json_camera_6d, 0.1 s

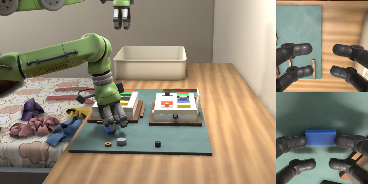R -68 110 1149, 22 92 32, -33 -24 91, 35, tips 18 -27 131, 18 24 130, -18 17 129, -18 -17 129. L -63 -256 1565, 2 96 27, 10 -27 96, 26, tips 18 21 131, 18 -21 131, -18 -20 130, -18 21 131. Base. Camera 430, -2 -96 -27
{"right": {"position": [-0.068, 0.110, 1.149], "rotation": [-0.919, 0.304, -0.252, -0.331, -0.242, 0.912], "gripper": 0.035, "thumb": [0.018, -0.027, 0.131], "index": [0.018, 0.024, 0.130], "middle": [-0.018, 0.017, 0.129], "ring": [-0.018, -0.017, 0.129]}, "left": {"position": [-0.063, -0.256, 1.565], "rotation": [-0.995, -0.007, 0.104, 0.103, -0.267, 0.958], "gripper": 0.026, "thumb": [0.018, 0.021, 0.131], "index": [0.018, -0.021, 0.131], "middle": [-0.018, -0.020, 0.130], "ring": [-0.018, 0.021, 0.131]}, "base": [0.000, 0.000, 0.000]}

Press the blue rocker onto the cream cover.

{"right": {"position": [-0.068, 0.108, 1.149], "rotation": [-0.919, 0.304, -0.252, -0.331, -0.243, 0.912], "gripper": 0.020, "thumb": [0.018, -0.020, 0.129], "index": [0.018, 0.015, 0.127], "middle": [-0.018, 0.014, 0.127], "ring": [-0.018, -0.014, 0.128]}, "left": {"position": [-0.063, -0.256, 1.565], "rotation": [-0.995, -0.006, 0.103, 0.101, -0.266, 0.959], "gripper": 0.027, "thumb": [0.018, 0.021, 0.131], "index": [0.018, -0.021, 0.131], "middle": [-0.018, -0.020, 0.130], "ring": [-0.018, 0.021, 0.131]}, "base": [0.000, 0.000, 0.000]}
